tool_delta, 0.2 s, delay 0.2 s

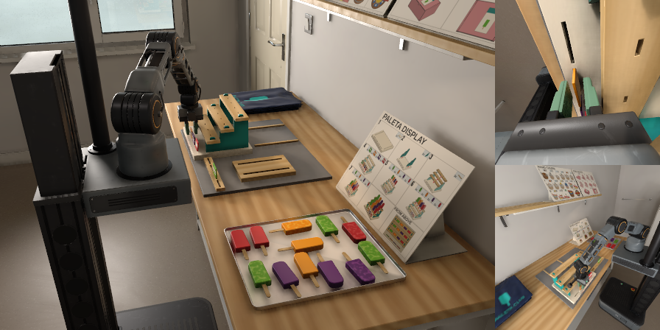R -238 711 1727, 0 100 0, 97 0 25, 22. Base. Camera 775, -1 45 89, 100 1 0

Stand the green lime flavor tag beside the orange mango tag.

R497500473 B500500500
